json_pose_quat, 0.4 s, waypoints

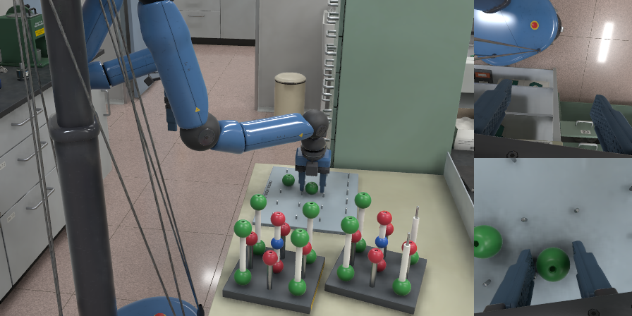R 515 -117 32, 14 25 -96, 88 -48 0, 47. L 196 216 148, 0 0 -100, 54 84 0, 94. Base. Camera -114 -1432 761, 27 87 -41, 96 -29 0
{"right": {"position": [0.515, -0.117, 0.032], "rotation": [0.071, -0.851, -0.506, -0.124], "gripper": 0.047}, "left": {"position": [0.196, 0.216, 0.148], "rotation": [0.001, 0.279, 0.960, -0.001], "gripper": 0.094}, "base": [0.000, 0.000, 0.000]}

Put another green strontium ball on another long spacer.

{"right": {"position": [0.514, -0.117, 0.032], "gripper": 0.031}}
